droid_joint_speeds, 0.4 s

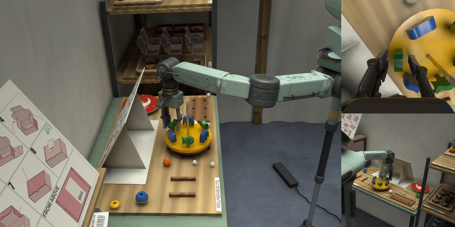R joints -30 102 94 76 78 90 -96, 824 -86 99, 0 1 -100, -77 64 0, 44. Torso joints 608. Base. Camera 935 1151 916, -7 -85 -53, -99 12 -6

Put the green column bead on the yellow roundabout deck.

[0.00, 0.01, -0.01, 0.00, -0.01, 0.01, 0.00, 0.52, 0.000, 0.000, 0.000, 0.000]
